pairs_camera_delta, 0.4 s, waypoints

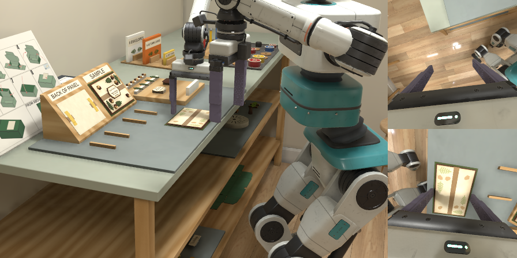R -4 -54 1799, -2 93 36, -95 -13 29, 118. L 79 -48 1299, -2 93 35, 44 -31 84, 126. Base. Camera 626, 2 -93 -36

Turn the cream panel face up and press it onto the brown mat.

R: position x=+0 y=-1 z=-1 rotation rx=+0.0 ry=+0.0 rz=+0.0 grip=-40 | L: position x=+0 y=+0 z=+0 | base forward=+0 left=+0 turn_left=+0.0
